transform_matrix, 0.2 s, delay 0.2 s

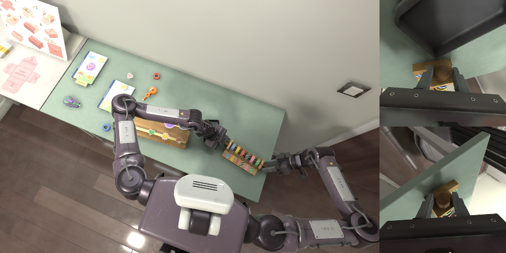R 358 -278 44, -29 64 -71, -83 20 52, 39. L 410 -54 45, 9 -60 -80, 94 -22 27, 40. Base. Camera 81 33 1151, 30 10 -95, 33 -94 1
right matrix: -0.473 -0.832 -0.290 0.358 -0.741 0.198 0.642 -0.278 -0.476 0.519 -0.710 0.044; gripper: 0.039
left matrix: 0.338 0.937 0.091 0.410 0.770 -0.220 -0.599 -0.054 -0.541 0.272 -0.796 0.045; gripper: 0.040
base: 0.000 0.000 0.000

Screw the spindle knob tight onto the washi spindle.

right matrix: -0.166 -0.972 0.165 0.357 -0.814 0.229 0.534 -0.278 -0.557 -0.046 -0.829 0.044
left matrix: 0.080 0.954 -0.291 0.412 0.833 -0.224 -0.507 -0.054 -0.548 -0.202 -0.812 0.045
